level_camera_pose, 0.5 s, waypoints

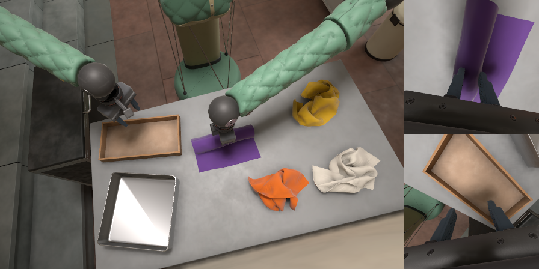R -317 663 329, 0 100 0, -53 0 -85, 60. L 5 772 280, 1 100 1, 22 0 -98, 27. Base. Camera 830, -9 93 35, 99 10 0
R421666332500600500447500415060 L501693320501600501522500402027 B500500500

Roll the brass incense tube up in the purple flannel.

L503693312501600500522500403031
